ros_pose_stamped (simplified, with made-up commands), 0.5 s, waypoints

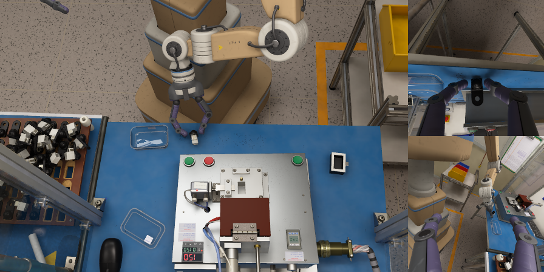R 325 -87 277, -31 85 -43, 78 49 40, 126, tips 0 -74 146, 0 74 147. L 387 285 18, 50 44 -74, -66 75 0, 29, tips 0 23 146, 0 -23 146. Camera 691 625 1063, -27 -27 -92, -56 83 -8
right_pose: {position: {x: 0.3248, y: -0.0869, z: 0.2775}, orientation: {x: -0.313, y: -0.786, z: -0.395, w: 0.358}}
right_gripper: {position: 0.1261}
right_thumb: {thumb_x: 0.0000, thumb_y: -0.0744, thumb_z: 0.1461}
right_index: {index_x: 0.0000, index_y: 0.0736, index_z: 0.1467}
left_pose: {position: {x: 0.3874, y: 0.2854, z: 0.0180}, orientation: {x: -0.331, y: 0.872, z: 0.127, w: 0.337}}
left_gripper: {position: 0.0292}
left_thumb: {thumb_x: 0.0000, thumb_y: 0.0230, thumb_z: 0.1459}
left_index: {index_x: 0.0000, index_y: -0.0228, index_z: 0.1464}

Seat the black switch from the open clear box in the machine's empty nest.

right_pose: {position: {x: 0.3244, y: -0.0867, z: 0.2776}, orientation: {x: -0.313, y: -0.786, z: -0.395, w: 0.358}}
left_pose: {position: {x: 0.3874, y: 0.2855, z: 0.0182}, orientation: {x: -0.331, y: 0.872, z: 0.126, w: 0.337}}
left_gripper: {position: 0.0127}
left_thumb: {thumb_x: 0.0000, thumb_y: 0.0132, thumb_z: 0.1459}
left_index: {index_x: 0.0000, index_y: -0.0154, index_z: 0.1463}
